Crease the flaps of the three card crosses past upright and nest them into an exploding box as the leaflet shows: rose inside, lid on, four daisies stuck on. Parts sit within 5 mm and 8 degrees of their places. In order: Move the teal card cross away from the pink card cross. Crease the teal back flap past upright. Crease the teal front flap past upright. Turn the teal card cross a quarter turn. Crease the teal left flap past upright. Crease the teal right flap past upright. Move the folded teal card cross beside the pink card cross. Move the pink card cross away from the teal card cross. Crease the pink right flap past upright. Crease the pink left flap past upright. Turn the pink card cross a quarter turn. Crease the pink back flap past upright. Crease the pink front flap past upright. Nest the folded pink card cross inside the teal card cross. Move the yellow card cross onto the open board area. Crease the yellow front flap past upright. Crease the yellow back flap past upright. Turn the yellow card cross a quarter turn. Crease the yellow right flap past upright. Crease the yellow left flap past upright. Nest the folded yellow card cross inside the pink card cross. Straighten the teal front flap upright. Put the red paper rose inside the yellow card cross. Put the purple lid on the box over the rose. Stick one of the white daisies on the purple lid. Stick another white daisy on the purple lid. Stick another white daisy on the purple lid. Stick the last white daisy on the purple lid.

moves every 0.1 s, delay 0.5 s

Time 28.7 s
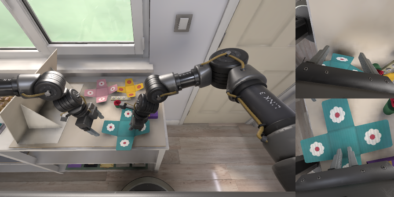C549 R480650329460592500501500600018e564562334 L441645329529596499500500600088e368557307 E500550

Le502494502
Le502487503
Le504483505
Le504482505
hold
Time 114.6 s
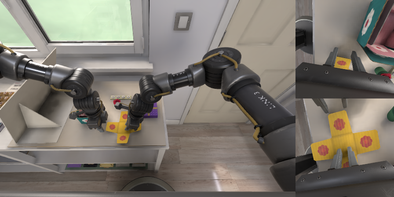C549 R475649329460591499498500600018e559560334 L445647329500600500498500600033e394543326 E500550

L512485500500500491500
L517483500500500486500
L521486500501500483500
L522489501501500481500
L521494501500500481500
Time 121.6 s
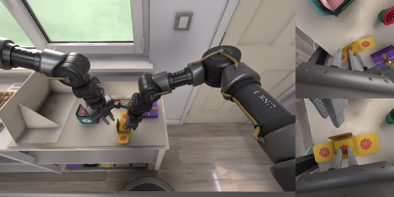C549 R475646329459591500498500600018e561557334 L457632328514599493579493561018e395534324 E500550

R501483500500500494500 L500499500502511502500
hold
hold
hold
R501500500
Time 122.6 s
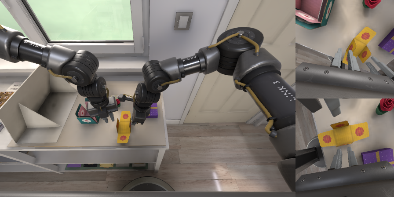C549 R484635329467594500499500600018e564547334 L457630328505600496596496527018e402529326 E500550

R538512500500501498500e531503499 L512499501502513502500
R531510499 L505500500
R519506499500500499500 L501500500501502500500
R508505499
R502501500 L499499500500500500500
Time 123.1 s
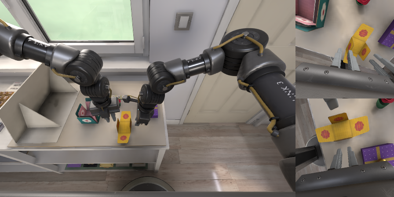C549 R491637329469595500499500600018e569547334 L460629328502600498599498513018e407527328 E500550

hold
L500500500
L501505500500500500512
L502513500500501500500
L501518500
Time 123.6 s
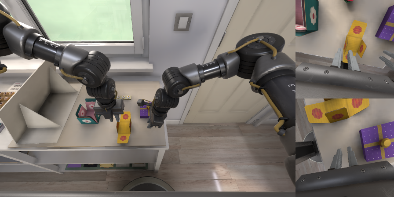C549 R504643329470596500500500600018e580550334 L463630329500600500600500501018e412527329 E500550

L501518500
L500513500
L500506500
hold
hold
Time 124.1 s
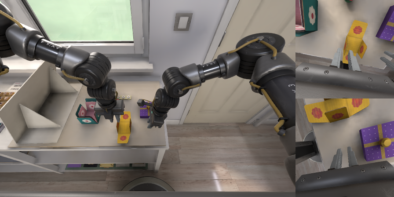C549 R504643329471596500500500600018e580550334 L464633329500600500600500500030e413531330 E500550

hold
L500500500500500501470
hold
L500500500500500500500
hold
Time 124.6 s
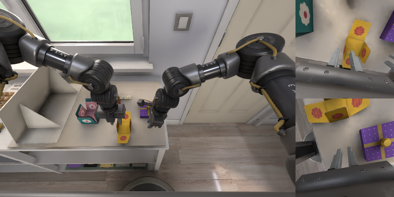C549 R504643329471596500500500600018e580550334 L464638329500600500600500500030e413534331 E500550

hold
hold
hold
hold
L501495498500494500500
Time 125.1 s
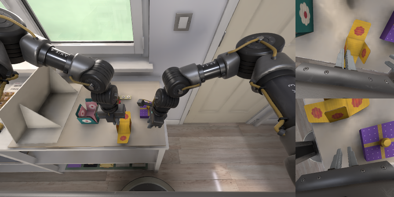C549 R504643329471596500500500600018e580550334 L464638329500600500600500500000e413534331 E500550

L501487495500482500500
L502484492500472500500e501485496
L502487491500468500500e502489497
L503493491500467500500e503495499
L504497492500467500500
L506499492500467500500
L507499493500467500500
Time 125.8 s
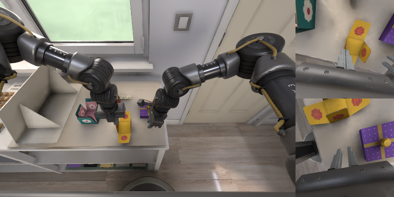C549 R504643329471596500500500600018e580550334 L464635327500600500599500517000e413530330 E500550

L507500494500467500500
L507502495500466500500
L508505496500467500500e511503503
L508507496500468500500
L508509497500471500500
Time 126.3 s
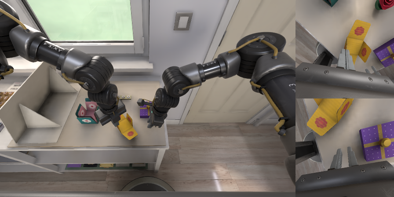C549 R504642329471596500500500600018e580549334 L466631323500600500571500570000e416529331 E500550

L507513499500476500500
L504512500500484500500
L501507500
hold
L500500499500500500500
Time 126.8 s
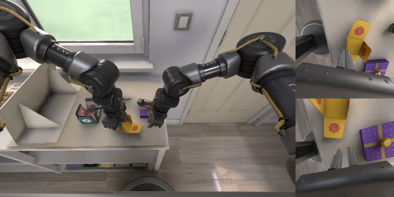C549 R504642329471596500500500600018e580549334 L470633321500600500524500597000e420531332 E500550

hold
hold
L500500500500500500518
hold
hold
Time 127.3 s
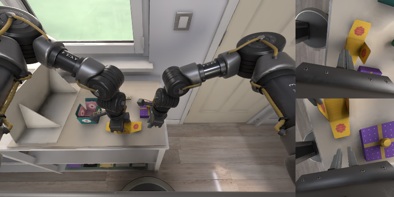C549 R504642329471596500500500600018e580549334 L472637321500600500500500600000e422535333 E500550

hold
hold
hold
R496501500 L500492501500500498500
R490505500 L500479502500500496500
R486507500 L497472506500500492500
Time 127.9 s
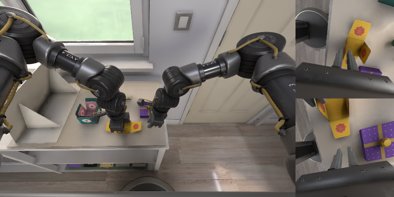C549 R504642329471596500500500600018e580549334 L472637320500600500500500600018e422535333 E500550

R486507499 L495473511500500486500
R489505500 L494486513500500482500e440505481
L495506512500500481500e443523482
R499501500 L496525510500500484500
R501500500 L497540508500500487500
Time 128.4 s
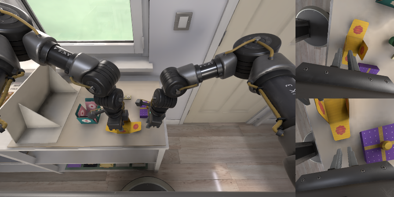C549 R501643329471596500500500600018e578550334 L472632321504600500500500600018e419533332 E500550

L498541506500500490500
L498533504500500493500
L499524502
L501519500
L501513500
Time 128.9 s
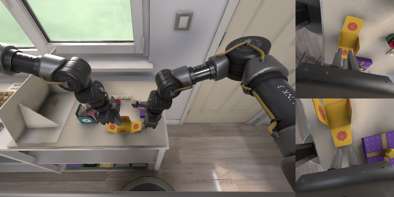C549 R498645329471596500500500600018e574552334 L469633327533595500500500600018e393539324 E500550

hold
L500503500
hold
L500503500500500500500
hold
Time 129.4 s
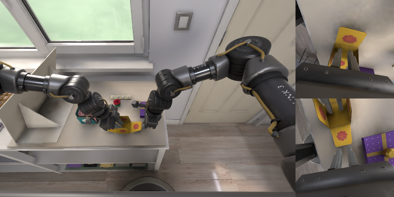C549 R498645329471596500500500600018e574552334 L469648329540591499500501600018e386556321 E500550

hold
R499506501
R498511502
R495509501
R492502501
R491494500
R492488500e493487500
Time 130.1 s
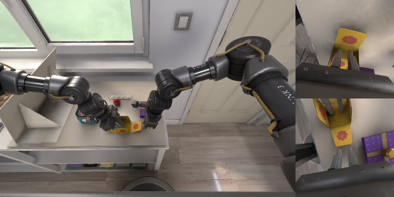C549 R498645329471596500500500600018e573553335 L469648329541591500500500600018e386557321 E500550

R489484500500500502500
R486483500500500504500
R483485500500500506500
R481488501500500506500
R480492500500500506500
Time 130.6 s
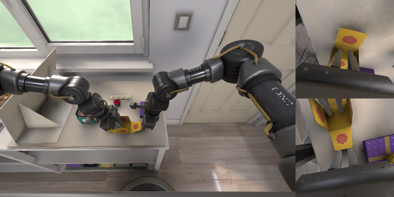C549 R495646329471596500500500600017e570553335 L469648329541591500500500600018e386557321 E500550

R481495500500500505500
R483495500
R484494500
R483494500500500501500
R482496500
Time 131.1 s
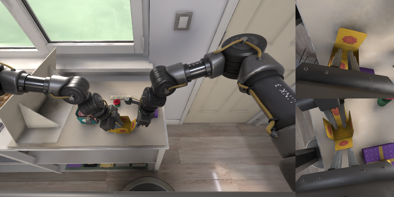C549 R487639329463593500500500600018e568551335 L469648329541591500500500600018e386557321 E500550

R485499500 L500502500
R489502500 L498499500500500501500
R492505501e490500499 L489491500500499507500e507482505
R492508500 L480483500500499513500
R493511500500500500500 L474483499500500516500
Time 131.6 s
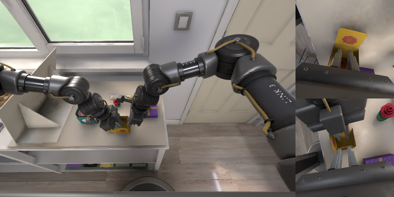C549 R477636329459591500500500600018e562551335 L469648329541591500500500600018e386557321 E500550

R494514499 L470489499499500517500
R500518500 L463494500499500517500
R505520500 L460498500500500517500
R506517501 L468508500500500514500e511493505
R503511500 L481518499500500510500
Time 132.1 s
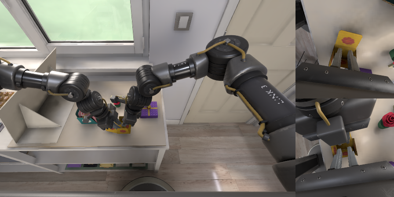C549 R472638329459591500500500600018e558552334 L465645329532595500499500600018e388550322 E500550

R501506500 L492517500
L499510500500500502500
L504503500
L508500500
L509494500
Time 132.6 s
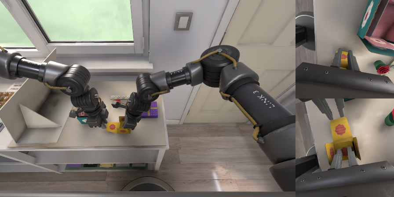C549 R472648329459591500500500600018e557560334 L446645329503600500499500600018e394543325 E500550

L508488500500500498500
L513484500500500491500
L517482500500500485500
L521485500500500481500
L522489501500500481500
